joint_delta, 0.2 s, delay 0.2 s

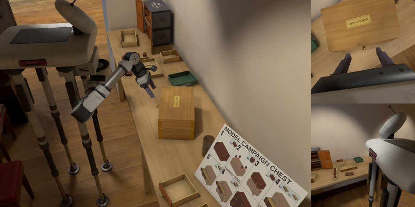R joints 101 94 -48 134 -76 97 45, 548 -173 218, 44 -6 -89, -13 -99 1, 75. Torso joints 535. Base. Camera 528 -1423 1115, 2 79 -62, 100 -5 -3

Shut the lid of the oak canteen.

R512528532479533492492518 T501 B500500500
